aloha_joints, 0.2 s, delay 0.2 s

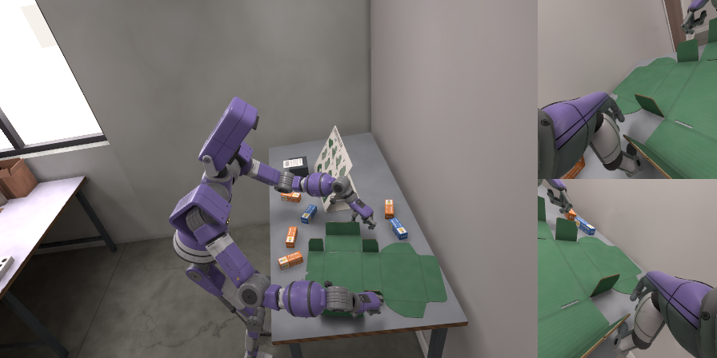R joints 56 28 -7 68 53 -68 -34, 612 -291 67, 5 10 -99, 88 47 9, 28, tips 19 17 106, 16 77 107, 6 43 74, -10 40 66. L joints 57 22 -27 78 44 -62 -8, 611 132 66, 3 -10 -99, -88 47 -8, 28, tips 19 -17 106, 16 -78 108, 6 -44 74, -10 -40 66. Torso joints 467. Base. Camera 591 -1043 1226, -24 78 -58, 97 18 -17
[1.002, 0.387, -0.473, 1.365, 0.759, -1.084, -0.145, 0.30, 0.019, -0.017, 0.106, 0.016, -0.078, 0.108, 0.006, -0.044, 0.074, -0.010, -0.040, 0.066, 0.974, 0.484, -0.117, 1.178, 0.929, -1.182, -0.602, 0.29, 0.019, 0.017, 0.106, 0.016, 0.077, 0.107, 0.006, 0.043, 0.074, -0.010, 0.040, 0.066, 0.467, 0.000, 0.000, 0.000]

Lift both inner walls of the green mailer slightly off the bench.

[1.024, 0.438, -0.442, 1.419, 0.805, -1.150, -0.143, 0.31, 0.020, -0.015, 0.106, 0.016, -0.078, 0.108, 0.006, -0.043, 0.074, -0.010, -0.040, 0.066, 1.013, 0.531, -0.098, 1.184, 0.967, -1.249, -0.603, 0.30, 0.019, 0.016, 0.107, 0.016, 0.078, 0.107, 0.006, 0.043, 0.073, -0.010, 0.040, 0.065, 0.467, 0.000, 0.000, 0.000]
